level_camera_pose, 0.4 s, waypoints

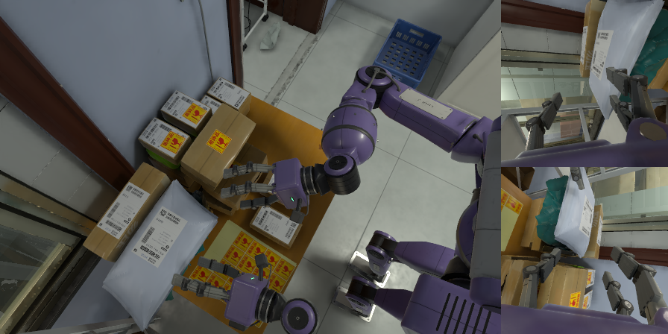R -32 798 240, -92 39 -6, -39 -88 27, 90. L -131 792 50, -92 24 32, 31 93 20, 90. Camera 1172, 0 93 36, 100 0 0
R492700310408539494461412527090 L467698262408524532531593520090

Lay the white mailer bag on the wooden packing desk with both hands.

R480715298413548497452412498090 L462715262412545512545589494090
